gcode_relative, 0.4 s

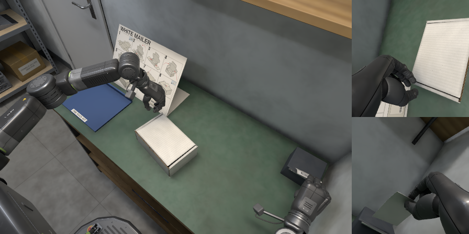R 695 -523 175, 88 -2 -47, 47 4 88, 0, tips 16 44 123, 17 53 125, 7 45 63, -10 43 57, -22 41 52. L 591 78 162, -12 19 -97, -61 76 22, 11, tips 15 -34 124, 21 -59 125, 4 -60 126, -12 -60 122, -28 -62 109. Base. Camera 221 -351 862, 46 38 -81, 63 -77 0

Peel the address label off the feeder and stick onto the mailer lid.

T1 G91 G1 X-33.6 Y93.7 Z5.0 A1.0 B-1.8 C-2.4 S0.0
T2 G91 G1 X-0.2 Y0.0 Z0.1 A0.0 B0.0 C0.0 S10.3
